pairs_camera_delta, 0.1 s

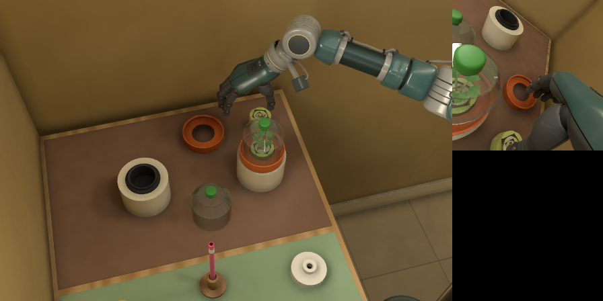R 50 -97 1310, 0 57 82, -99 9 -7, 86, tips 15 -4 124, 21 97 126, 4 98 125, -12 98 122, -28 98 106. Base. Camera 2013, 0 -56 -83

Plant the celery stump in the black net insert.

position x=+29 y=-7 z=+28 rotation rx=+0.0 ry=+0.4 rz=-0.2 grip=+1 thumb thumb_x=+0 thumb_y=-1 thumb_z=+0 index index_x=+0 index_y=+0 index_z=+0 middle middle_x=+0 middle_y=+0 middle_z=+0 ring ring_x=+0 ring_y=+1 ring_z=+0 little little_x=+0 little_y=-1 little_z=+0 | base forward=+0 left=+0 turn_left=+0.0
